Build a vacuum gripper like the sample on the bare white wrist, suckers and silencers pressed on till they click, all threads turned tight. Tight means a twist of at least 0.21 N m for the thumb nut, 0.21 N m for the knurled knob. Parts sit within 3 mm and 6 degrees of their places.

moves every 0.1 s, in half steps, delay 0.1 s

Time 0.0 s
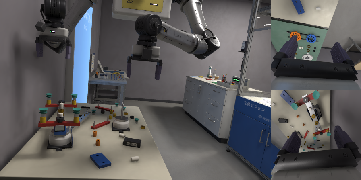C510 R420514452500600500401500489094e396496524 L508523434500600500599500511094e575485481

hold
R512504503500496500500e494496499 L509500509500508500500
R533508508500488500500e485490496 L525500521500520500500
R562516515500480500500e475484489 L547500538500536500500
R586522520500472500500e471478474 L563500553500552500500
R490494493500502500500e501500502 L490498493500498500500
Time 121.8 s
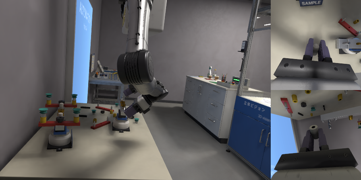C510 R488565575413549502498500400017e507504643 L495570488421561506508500600017e502515414

R484450406499484564500e509554430 L479440604507528554500e520532555
R488476425498486558500e501548433 L481448604512530555500
R493502449497488547500 L483460600515530556500
R495516472498492531500 L483484583516528550500
R496518488499496516500 L490508559514522540500
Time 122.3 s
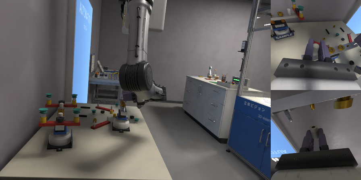C510 R485560558401505491509500400017e507514629 L490558513407518531531500595017e502522427

R499512496499498506500 L498518531509516523500
R500506500 L499518513505508511500
R500504500 L500514503502504506500
R500502500500500500500 L500508500
hold
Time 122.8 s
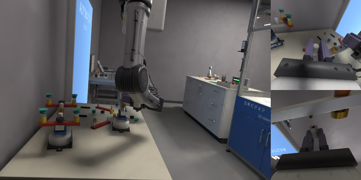C510 R485562557401500490510500401017e507516625 L489562519409500541541500591017e498525435

hold
hold
R502512499 L499512498
R502522499 L500524497
R502524499 L502524499
R500520500 L500520500
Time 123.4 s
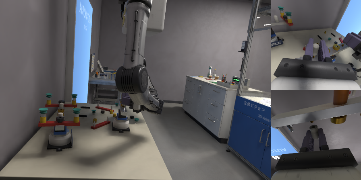C510 R485565557401500490510500401017e507517624 L489565518409500541541500591017e499525436

R498516501 L500518500
R499514498 L500514500
R499508498 L500508500
hold
R500500500
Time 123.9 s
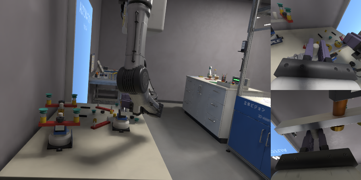C510 R485569557401500490510500401017e508518621 L489569518409500541541500591017e500526438

hold
R500502500 L500500500
R500508500 L500508500
R500514500 L500514500
R500516500 L500516500
R500520500 L500522500
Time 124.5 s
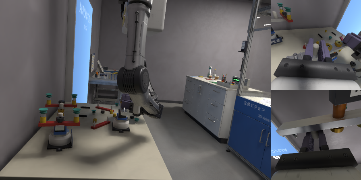C510 R485570557401499490510500401017e508518620 L489570518409499541541500591017e500526438

R499520498
L500516500
R500512500501498494500
hold
R500510500 L500512500
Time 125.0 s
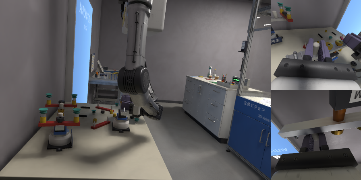C510 R485571557401498490510500401017e508519619 L489571518409498540541500591017e500526439

R500504500 L500504500
R500496500 L500498500e492500496
L500496500
hold
hold
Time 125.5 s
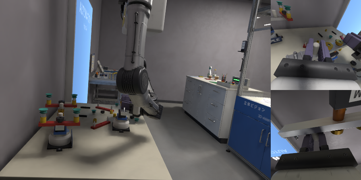C510 R485571557401501489511500401017e508519621 L489571518409500541541500591017e499527439

L500496500500500500513
hold
hold
hold
hold
hold
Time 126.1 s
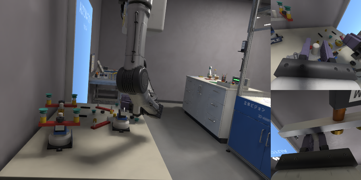C510 R485571557401501489511500401017e508519620 L489570518409500541541500591030e499526438

R500494500501500502513 L500490500
L500468500
L499454498499496498520
R500502500500500500500 L496454498498492494500
L487466492495484486500
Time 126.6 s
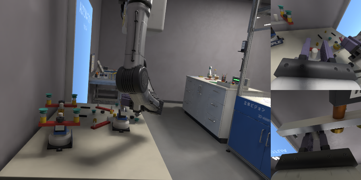C510 R485570557401500489511500401025e508518621 L489564518408501540540500592030e499525435

L473482480491470474500e513496488
L461496469492458464500e517498493
L456506465492452459500e520498498
L454510464496452456500
L457510464500452456500
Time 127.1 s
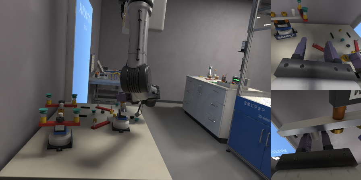C510 R485570557401500489511500401030e508519621 L481560512405528510510500599050e503524432

R500490500 L458510466504450458500e539500506
R500470500 L459508468509450457500e540502511
R501456502500502497520 L462508468512452459500e525502514
R497452500501504494500 L459508470515452460500e531502519
R492464496501512484500 L461508469519450462500e529502523
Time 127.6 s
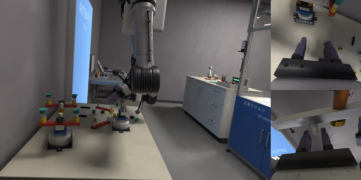C510 R485565557401501490510500401030e508517624 L470563503429565473465499594050e511524434

R483482490501524470500 L463508472523452464500
R471496484498532460500e512504486 L461506474527452466500
R466504480495536455500e511510477 L460506475529450469500
R469510481493538453500e514512468 L461506476533452471500
R470512479489538451500 L462504478536452474500
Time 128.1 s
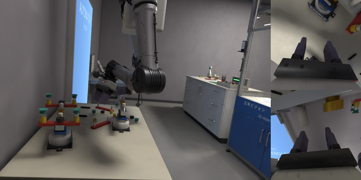C510 R479560554406531512487499401050e511516623 L459565495470590468426499567050e514525440

R468510476485538452500 L460504479535452477500
R468510476482538454500e535510450 L460504482536454482500e494504509
R470510475480538455500e536510444 L465504486532462487500e494502502
R473510473476538456500 L477502489524474493500
R470508472473538458500 L485500496513486498500
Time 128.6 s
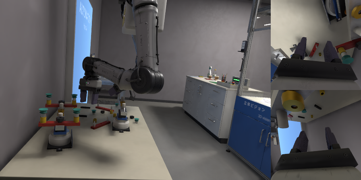C510 R470564547442574534449500414050e518520608 L448566490499600496404500528050e513526442

R470508472470538462500 L494500499504494499500
R471508469467538464500
R471508469464538467500
R469506468462538468500
R472504468463536472500
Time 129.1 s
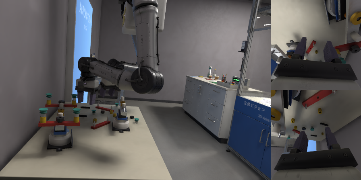C510 R462566539480595523424499435050e517523596 L447566489500600500403500523050e513526443

R476502473468530479500
R484502482478520486500
R490502490488510494500
R497500495494504499500
hold
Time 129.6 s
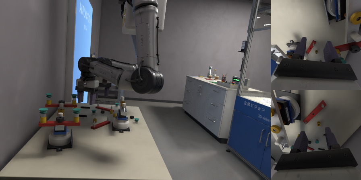C510 R457566533500600501411500455050e517524588 L447566489500600500403500524050e513526443

hold
hold
B500497502
B500489507
R500500503 B500478515
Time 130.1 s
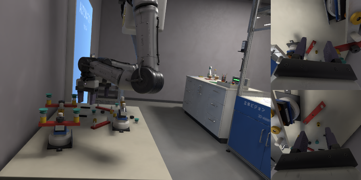C510 R457566533500600500411500455050e517524588 L447566490500600500403500523050e513526443

B500467522
B499456529
B498448534
B497441538
B494437541
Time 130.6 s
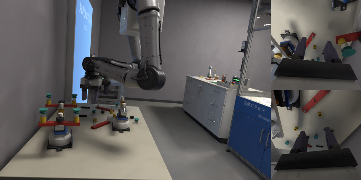C510 R453566554499600500416500445050e506524616 L448566509500600500401500512050e520526471

B491436543
B490437543
B489440541
B488445537
B488452533
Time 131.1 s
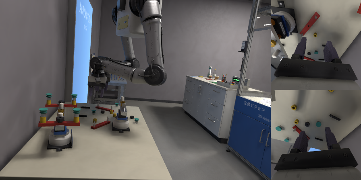C510 R450566578499600500425500434050e495524644 L451566533500600500400500497050e527526502

B489460527
B490470521
B493481513
B498493506
hold
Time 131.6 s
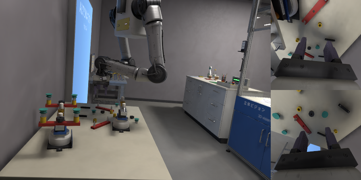C510 R448566593499600500431500428050e486524664 L454566548500600500401500489050e532526526

hold
hold
hold
hold
hold
R502518514500496500493 L503516495500508500493
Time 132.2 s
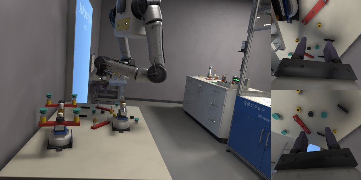C510 R448566591499600500431500428050e486524664 L454566547500600500401500489050e532526526

R504538528500492500500 L506536490500518500500
R507560546500486500500 L510560485500528500500
R509574556500482500500 L514578477500538500500
R509582562500480500500 L516588475500542500500
R512582563500480500500e486484554 L516588475500542500500
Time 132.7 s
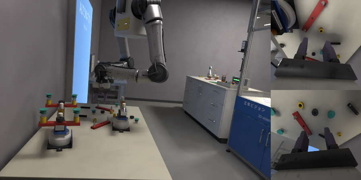C510 R450581602500600500440500420043e483522677 L456581543500600500401500514043e533524516

R512582563500480500500e488486545 L516586475500542500500
R510580559499482498500e484488538 L516580477500540500500
R508566550500484500500 L512562482501532502500
R504548538498488501500 L507542488502522501500
R504528522498492501500 L504526493500512500500
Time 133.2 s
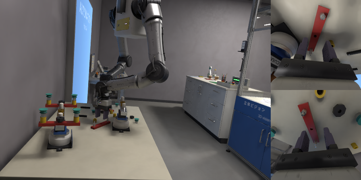C510 R452600617500600501453500412043e479519685 L460601538500600500411500545043e530523511

R503514510500496500500 L503512495500506500500
L500504500
hold
hold
hold
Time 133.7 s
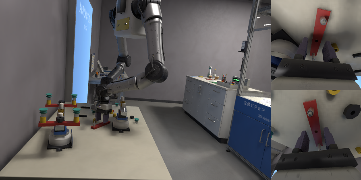C510 R453604620500600500457500410043e478519687 L460604536500600500414500551043e529522510

hold
hold
hold
R499500498
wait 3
R498516501 L499516498
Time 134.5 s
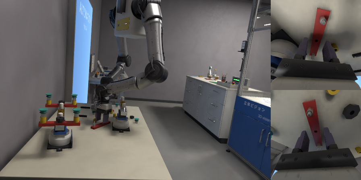C510 R453604620500600500457500410043e478519687 L460604537500600500414500551043e529522510

R499530502 L498530499
R499528502 L498526499e492508515
R500516500500500500460 L498516501500500500460
R500508500500500500460 L501508502500500500460
R500502500500500500460 L499502498498500501460
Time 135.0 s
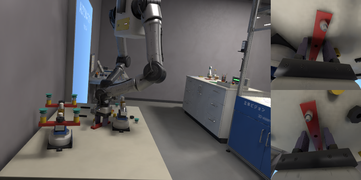C510 R453610620500600500457500410043e477520685 L460610536500600500414500551043e527524512

hold
R500500500500500500461 L500500500500500500461
hold
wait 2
R500498500 L500498500
R500488500 L500482500500498500500
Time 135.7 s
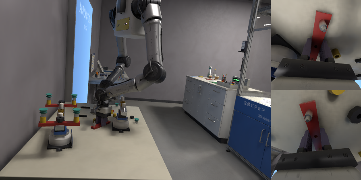C510 R453610620500600500457500410025e477520685 L460610536500600500414500551026e527524513

R505474495500498500500 L500462500500492500500
R518460476500492500500 L500432500500472500500
R536446457500484500500 L501406502500452500500
R546438443500478500500e522502481 L502394499500442500500
R549436437500474500500e522506473 L503394497500436500500e539498527
